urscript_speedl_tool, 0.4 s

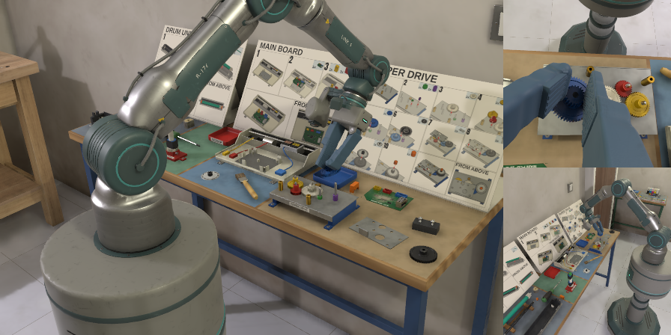R 138 612 1197, -48 76 -44, -58 10 81, 18. Base. Camera 741, -3 46 89, 100 6 0

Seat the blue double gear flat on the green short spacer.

speedl(in_tool([0.010, -0.004, 0.011, 0.65, 0.04, -1.02]), a=5)
rq_move(216)
set_base([0.000, 0.000, 0.000])
